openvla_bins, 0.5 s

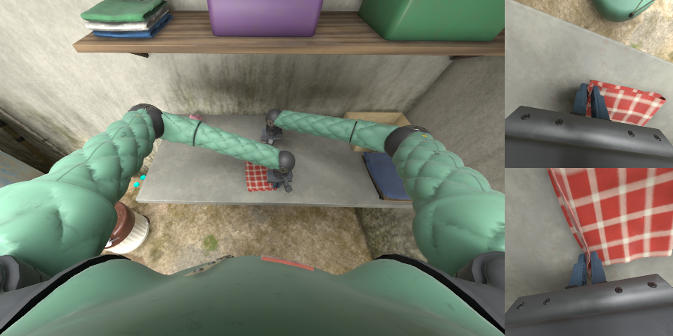R 98 -126 981, -3 54 84, -100 4 -6, 10. L 118 87 833, -3 54 84, -100 4 -6, 10. Base. Head 0 55. Camera 1572, 0 -57 -82

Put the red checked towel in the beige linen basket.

127 124 123 130 129 130 12 127 125 123 128 128 130 12 128 128 128 128 128
